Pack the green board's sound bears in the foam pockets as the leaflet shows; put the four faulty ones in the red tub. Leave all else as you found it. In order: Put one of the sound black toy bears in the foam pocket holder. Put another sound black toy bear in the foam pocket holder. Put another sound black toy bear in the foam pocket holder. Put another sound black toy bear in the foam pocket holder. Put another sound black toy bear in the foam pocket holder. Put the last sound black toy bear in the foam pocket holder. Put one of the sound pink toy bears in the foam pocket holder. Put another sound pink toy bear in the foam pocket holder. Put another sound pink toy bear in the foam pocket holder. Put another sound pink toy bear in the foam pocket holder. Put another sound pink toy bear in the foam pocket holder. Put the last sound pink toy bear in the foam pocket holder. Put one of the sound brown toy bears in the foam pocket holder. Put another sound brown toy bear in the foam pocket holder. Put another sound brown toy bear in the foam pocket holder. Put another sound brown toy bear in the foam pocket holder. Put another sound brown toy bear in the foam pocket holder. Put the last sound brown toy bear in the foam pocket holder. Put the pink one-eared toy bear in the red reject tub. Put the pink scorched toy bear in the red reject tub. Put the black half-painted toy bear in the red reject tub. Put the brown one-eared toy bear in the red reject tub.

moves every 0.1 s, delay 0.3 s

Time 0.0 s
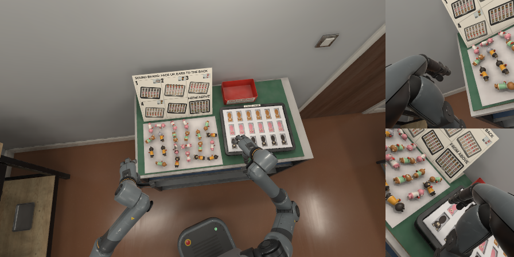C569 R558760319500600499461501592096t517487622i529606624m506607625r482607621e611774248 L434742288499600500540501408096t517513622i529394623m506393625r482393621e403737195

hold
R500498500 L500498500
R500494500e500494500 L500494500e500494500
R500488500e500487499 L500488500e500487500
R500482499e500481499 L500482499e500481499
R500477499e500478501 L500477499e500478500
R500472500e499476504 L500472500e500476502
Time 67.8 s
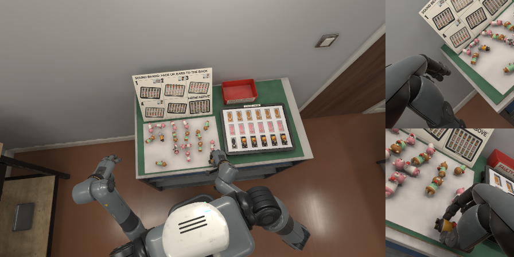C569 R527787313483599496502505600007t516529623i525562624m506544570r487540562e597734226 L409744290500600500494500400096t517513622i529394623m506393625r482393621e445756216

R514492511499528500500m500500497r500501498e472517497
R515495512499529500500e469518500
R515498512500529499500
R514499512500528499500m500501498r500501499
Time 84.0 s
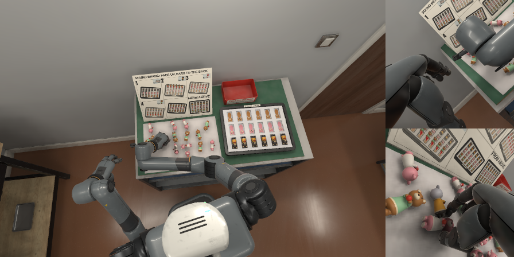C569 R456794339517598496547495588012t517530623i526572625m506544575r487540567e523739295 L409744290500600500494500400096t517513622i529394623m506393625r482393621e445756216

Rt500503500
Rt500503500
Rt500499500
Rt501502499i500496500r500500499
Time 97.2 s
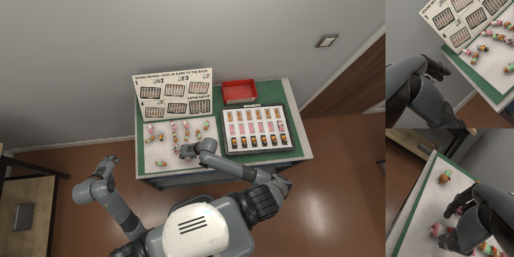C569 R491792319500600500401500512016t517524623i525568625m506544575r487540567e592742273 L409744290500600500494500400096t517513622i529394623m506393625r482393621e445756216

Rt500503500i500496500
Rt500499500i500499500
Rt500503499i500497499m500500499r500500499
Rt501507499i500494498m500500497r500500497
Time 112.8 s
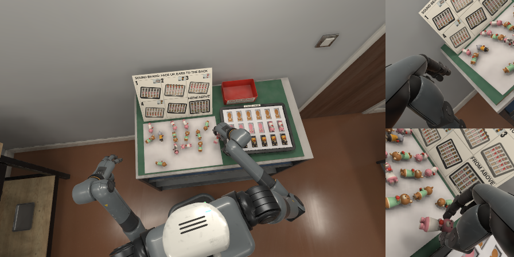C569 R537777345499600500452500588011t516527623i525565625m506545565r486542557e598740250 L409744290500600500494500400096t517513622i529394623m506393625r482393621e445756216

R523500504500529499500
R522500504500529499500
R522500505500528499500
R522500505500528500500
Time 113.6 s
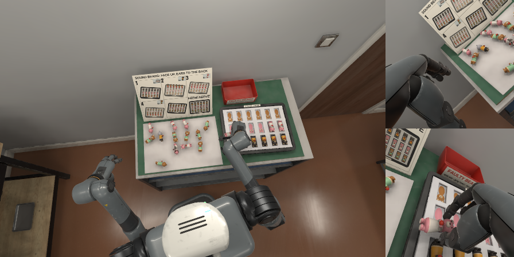C569 R557776349499600500533500594011t516528624i525565625m506545564r486543557e580749243 L409744290500600500494500400096t517513622i529394623m506393625r482393621e445756216

R522500504499529500500e484507516
R521500504499528499500e493504520
R522500505499528499500e497502522
R523500505500528500500e493503523
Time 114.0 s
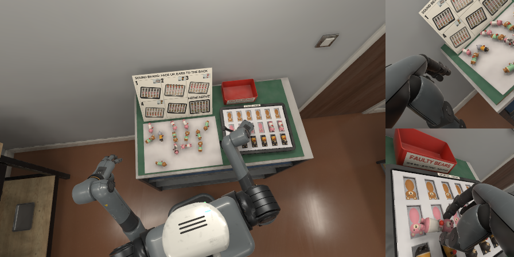C569 R567776350499600500569501572011t516528624i525565625m506545564r486543557e572753248 L409744290500600500494500400096t517513622i529394623m506393625r482393621e445756216

R523500505500528500500t503509498i499492498e488503523
R522499504500528499500t503510497i499490497
R522499504499528499500
R524499504499528500500
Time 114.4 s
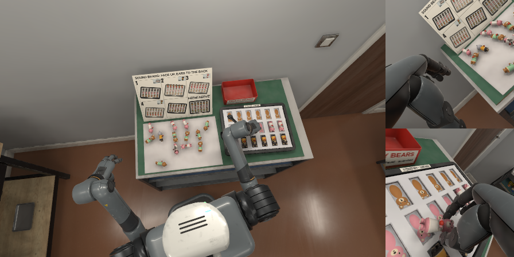C569 R577776352499600500593501538011t516528624i525565625m506545564r486543557e569754258 L409744290500600500494500400096t517513622i529394623m506393625r482393621e445756216

R529501506500526500500
R536503507500524500500
R536505506500518499500
R527508504500509499500
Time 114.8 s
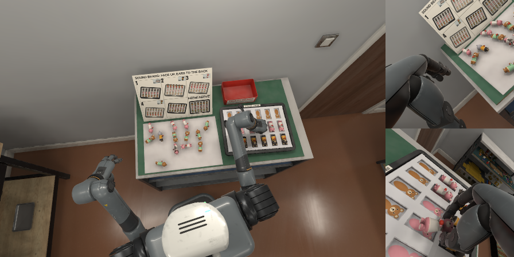C569 R587776354499600500600501497011t516528623i525565625m506545564r486543557e564754269 L409744290500600500494500400096t517513622i529394623m506393625r482393621e445756216

R515508503t503509498i499491497
R506504501t503508499i499492498
Rt503505500i500496499
Rt502505499m500499502r500499502
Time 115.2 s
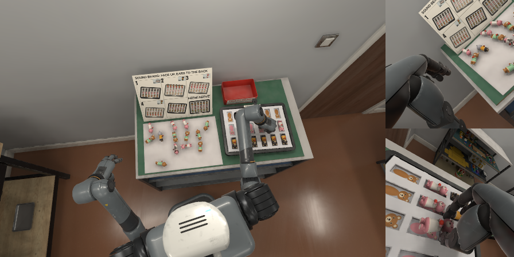C569 R599779356500600500598500480011t516528623i525565625m506545564r486543557e565753274 L410744290500600500494500400096t517513622i529394623m506393625r482393621e445756216

R500500500500500500500
R499503500500503500500m500500503r500499502
R497509501500507500500
R496514502500509500500
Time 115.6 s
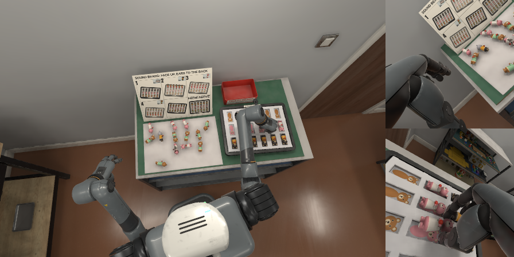C569 R599779356500600500598500481012t517527624i525566625m506544565r487542558e565753274 L409744290500600500494500400096t517513622i529394623m506393625r482393621e445756216

R497515502500508500500
R499511501500506500500t501503500i500497500
R500507500t500500501i500499500
Rt500499500i500501500
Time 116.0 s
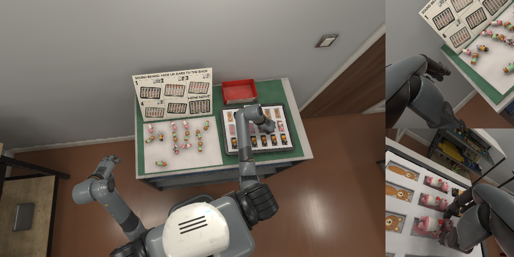C569 R598784357500600500595500470012t517527623i525566625m506545567r487542559e562752277 L409744290500600500494500400096t517513622i529394623m506393625r482393621e445756216

Rt500499499i500502499
Rt500498499i500503499
R500500500t500497500i500503500
Rt500495500i500504500m500499503r500499503
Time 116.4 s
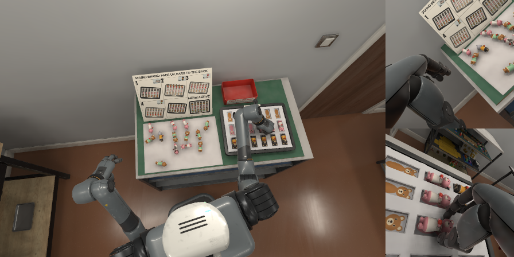C569 R598786357500600500595500467014t517525624i525567625m506545567r487542559e562752277 L409744290500600500494500400096t517513622i529394623m506393625r482393621e445756216

Rm500499505r500499505
Ri500502500m500500505r500499505
R500494500m500500504r500500504
R500485500m500500503r500500503
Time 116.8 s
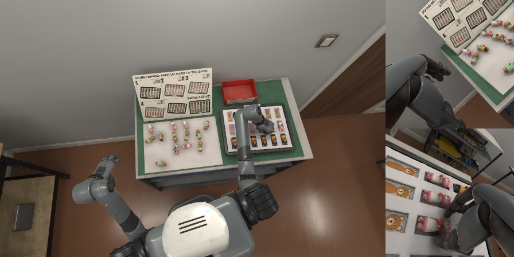C569 R598786357500600500595500468020t517521623i526571625m506544570r487541562e562752277 L409744290500600500494500400096t517513622i529394623m506393625r482393621e445756216

R490478497500498500500t500501500
R472477493500495500500t500505500i500496500r500500501
R456484489500489500500t500502500i500498500e479506484
R449494487500481500500t500501500
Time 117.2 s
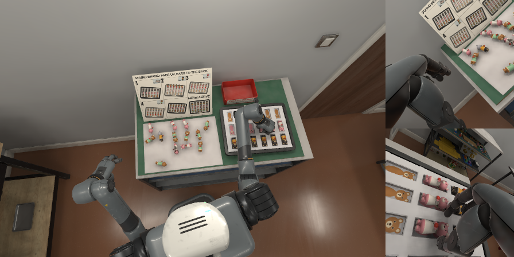C569 R597781356500600500595500469021t517520623i526572625m506544574r487540566e562752277 L409744290500600500494500400096t517513622i529394623m506393625r482393621e445756216

R450501487500475500500t500505499i500495499m500500499r500500499
R454503489500473500500t500501500i500499500m500500501r500499500
R458503490499472500500t500504499i500495499m500500499r500500499
R459503490499473501500t499498501i500502501m500500501r500500501
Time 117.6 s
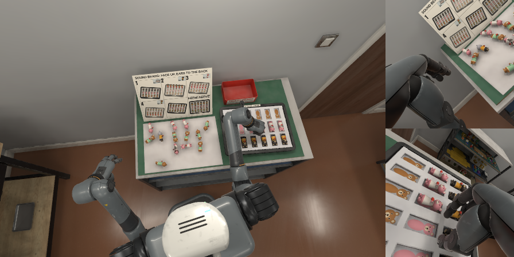C569 R577777352500600500600500494016t517524623i526569625m506544574r487540566e555755267 L409744290500600500494500400096t517513622i529394623m506393625r482393621e445756216

R459503490500473501500e508501475
R458502490500473501500t500497501e514500478
R458502490500472500500i500501500e524498485
R458503490500473500500e533495493
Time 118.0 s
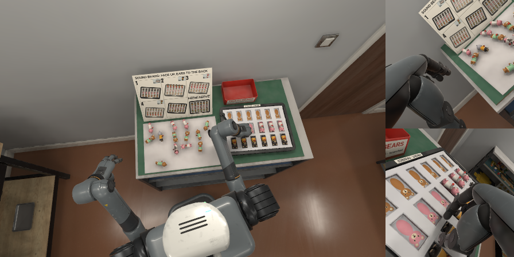C569 R559778347500600500594500534015t517524624i525568625m506544575r487540567e556756255 L409744290500600500494500400096t517513622i529394623m506393625r482393621e445756216

R459504489500473501500e532494498
R459503490499473501500e522496498
R459503490499473501500e509498495
R458502490500472501500e504499495
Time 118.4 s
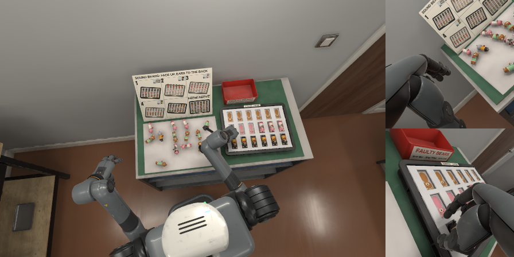C569 R541779343501600500573499569017t517523624i526569625m506544575r487540567e567754251 L409744290500600500494500400096t517513622i529394623m506393625r482393621e445756216

R457502490500472501500e506499499
R457502490500473501500e507498505
R455503490500476501500
R453503489500480500500
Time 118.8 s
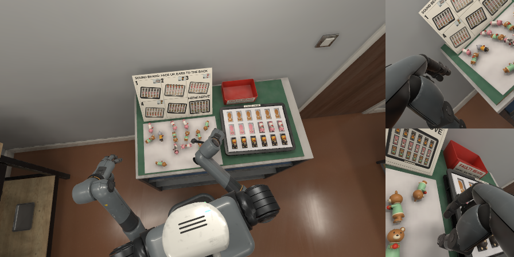C569 R522780339501600500539500592017t517523624i526569625m506544575r487540567e571754250 L409744290500600500494500400096t517513622i529394623m506393625r482393621e445756216

R457502490500486500500
R469502493500493501500
R482501496
hold
